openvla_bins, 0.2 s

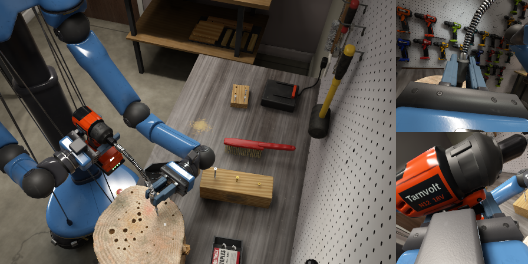R -255 -9 972, 65 -62 44, 72 69 -9, 63. L -122 177 957, -63 43 -65, -76 -50 40, 21. Base. Camera 1214, -2 -59 -80

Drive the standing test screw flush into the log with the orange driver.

128 128 128 128 128 128 160 128 128 128 128 128 128 0 128 128 128
